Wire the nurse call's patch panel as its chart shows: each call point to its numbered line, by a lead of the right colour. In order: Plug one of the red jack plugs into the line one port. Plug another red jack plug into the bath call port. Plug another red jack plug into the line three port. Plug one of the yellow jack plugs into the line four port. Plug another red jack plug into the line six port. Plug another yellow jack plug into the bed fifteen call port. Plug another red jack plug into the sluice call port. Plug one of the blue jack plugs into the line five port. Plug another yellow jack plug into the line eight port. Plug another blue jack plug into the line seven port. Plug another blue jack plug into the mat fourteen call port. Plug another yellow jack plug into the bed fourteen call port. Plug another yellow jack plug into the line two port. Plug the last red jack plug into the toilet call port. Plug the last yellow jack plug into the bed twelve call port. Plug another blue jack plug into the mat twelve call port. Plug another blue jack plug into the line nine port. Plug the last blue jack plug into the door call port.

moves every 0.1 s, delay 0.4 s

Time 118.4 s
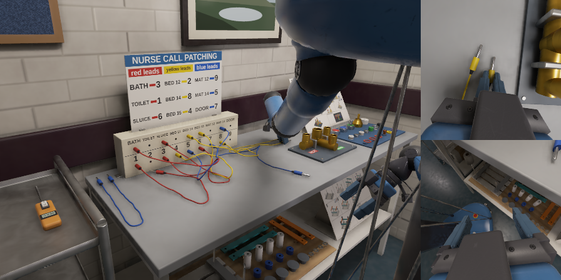C521 R606629451432573503505500600094e667607375 L583621574534591522555500416013e559570481

R500488500e500488500 L500488500e500489499
R500481500e500482500 L500481500e500483500
R500476499e500480501 L500476499e500480500
R500475499e500480501 L500474499e500480500
R500478500e500480501 L500478500e500480500
R500481500e500480500 L500481500e500480500
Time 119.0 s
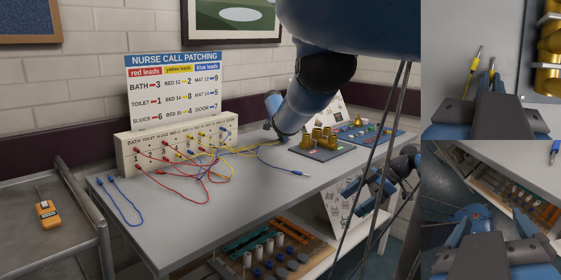C521 R606627451432573503505500600094e667605375 L583619574534591522555500416013e559567481

R500481500e500480500 L500481500e500480500
R500480500e500480500 L500479500e500480500
R500481500e500480500 L500480500e500480500
R500480499e500480499 L500480500e500480500
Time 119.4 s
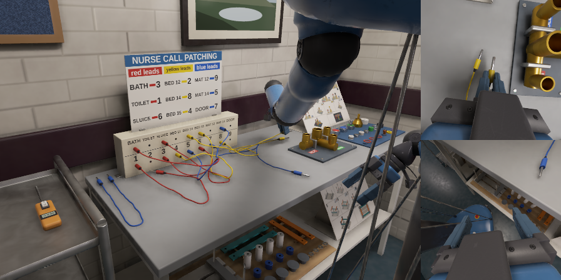C521 R606616451432573503505500600094e667596375 L583608574534591522555500416013e559558481

R500481499e500480499 L500481500e500481499
R500482500e500480499 L500482500e500481499
R500486500e500480498 L500486500e500481499
R500493500e500487498 L500492500e500488499
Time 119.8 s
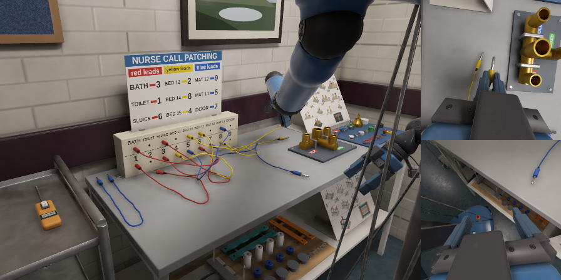C521 R606607451432573503505500600094e667587375 L583600574534591522555500416013e559550481

hold
hold
hold
hold
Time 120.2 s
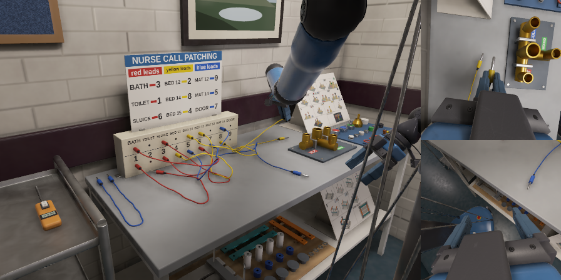C521 R606600451432573503505500600094e667578375 L583592574534591522555500416013e559541481

L498499493
L496499484
L492500470500499500500
L488500458500498499500
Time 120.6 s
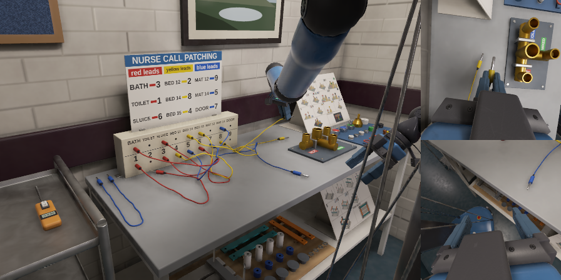C521 R606600451432573503505500600094e667577375 L583592574534591522555500416013e559540481

L485501447500495499500
L483501441499492500500
L480501439499489500500
L476501440499486500500
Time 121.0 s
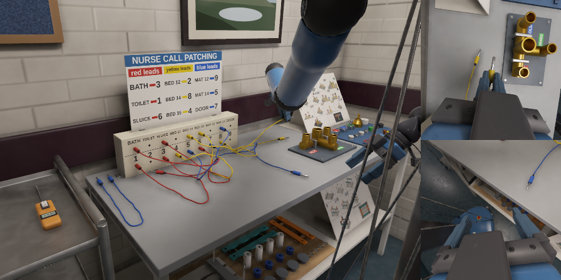C521 R606600451432573503505500600094e667577375 L581591567534591523555501417013e558548474

L469502444499482500500
L462502448499479500500
L455502453499477500500
L449501457499477500500
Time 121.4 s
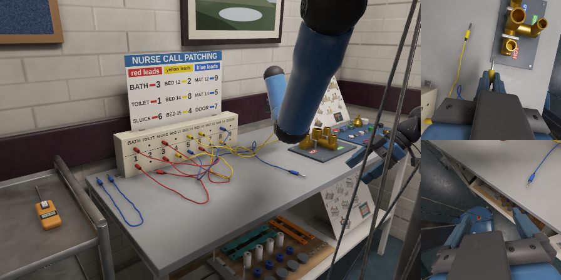C521 R606599451432573503505500600094e667577375 L573592542531591527565501424013e556567452

L446501460499477500500
L446502461500477500500
L446502461500477500500
L445501460499477501500
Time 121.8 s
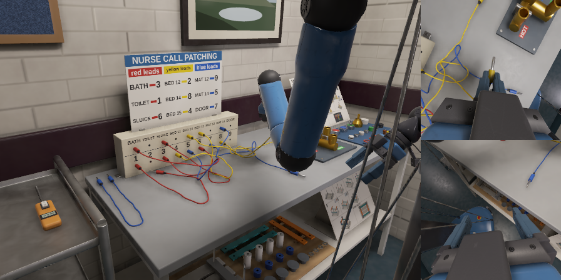C521 R606599451432573503505500600094e667577375 L557592519522591535585500447013e553576429

L444501461499477501500
L443501463499476501500
L440502469499476500500
L437502475499477500500
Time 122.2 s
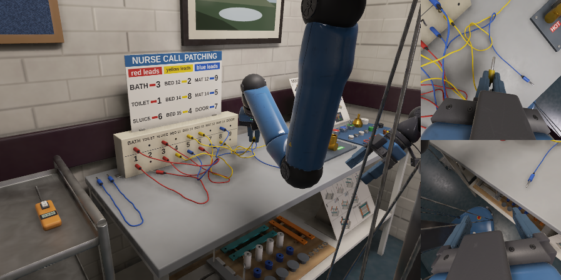C521 R606599451432573503505500600094e667577375 L534593502510591541598499478013e553579413

L434501484499477501500
L431501491500477501500
L430501496500479501500
L431502498500481501500
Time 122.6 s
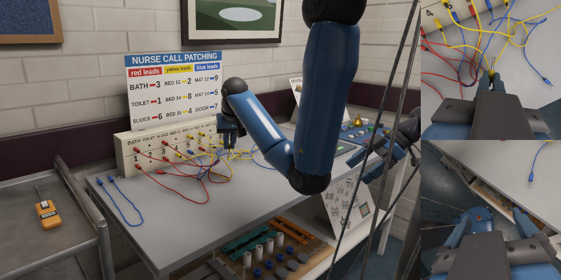C521 R606599451432573503505500600094e667577375 L509593486495591541599499513013e555579408

L437507499500485501500
L446515499499489501500
L463526501500492501500
L478535503500495501500
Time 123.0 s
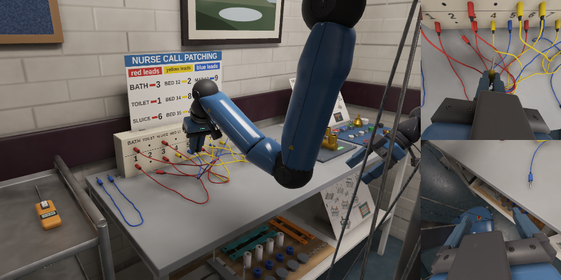C521 R606599451432573503505500600094e667577375 L480593481483591537590499544013e545578415

L484535510
L484528518500499500500
L486517518
L490508513
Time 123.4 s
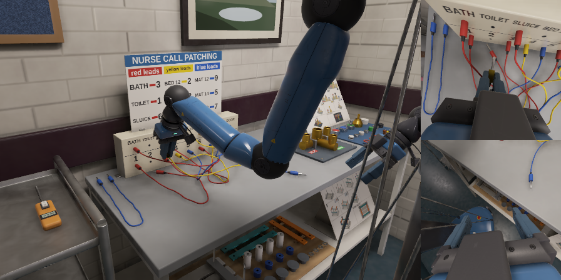C521 R606599451432573503505500600094e667577375 L458600481476591533580499560013e534575420

L495503507
hold
hold
L500500501
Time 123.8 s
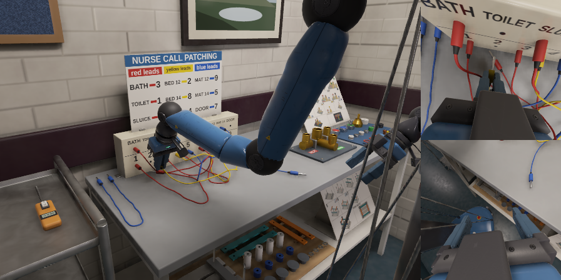C521 R606599451432573503505500600094e667577375 L451612486475592532579500561013e531574423

hold
L499500502
L497500504
L496500505
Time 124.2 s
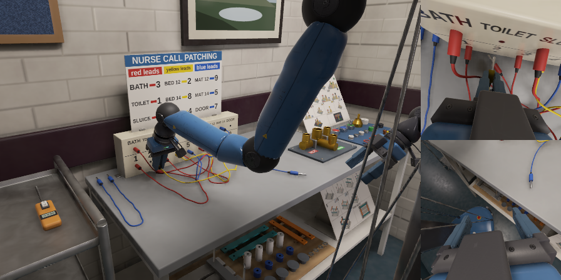C521 R606599451432573503505500600094e667577375 L450613488475591532579500561013e529573425

L495500506
L494500507
L494500507
L493500509
